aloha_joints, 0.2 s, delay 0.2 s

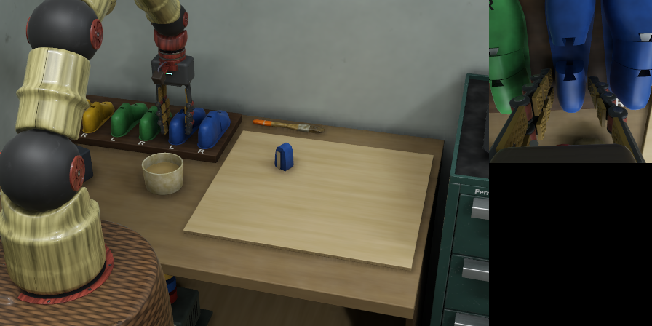R joints -5 44 23 65 0 48 6, 747 58 842, 0 0 -100, -2 -100 0, 47. Torso joints 228. Base. Camera -885 -600 1822, 81 24 -53, 27 -96 -2
[-0.079, 0.767, 0.398, 1.137, 0.004, 0.830, 0.097, 0.35, 0.228, 0.000, 0.000, 0.000]

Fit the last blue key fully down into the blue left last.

[-0.078, 0.748, 0.394, 1.146, 0.004, 0.845, 0.095, 0.37, 0.228, 0.000, 0.000, 0.000]
